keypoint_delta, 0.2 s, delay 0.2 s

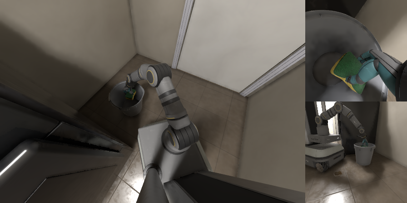R -195 732 487, 23 97 -4, -93 23 28, 40, tips 13 11 105, 17 63 106, 4 64 106. Camera 967, 0 87 49, 100 0 0

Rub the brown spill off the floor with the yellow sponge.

R568408515483505525507496496t500508499i500495499m500496499
